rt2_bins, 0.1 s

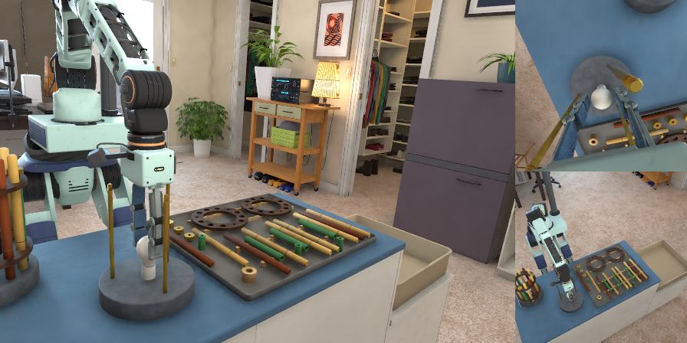R 630 -69 812, 0 0 -100, -100 1 0, 53. Base. Camera 1232 -363 1131, -71 66 -25, 67 74 7

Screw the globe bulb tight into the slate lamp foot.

0 128 128 128 127 127 160 157 128 128 128
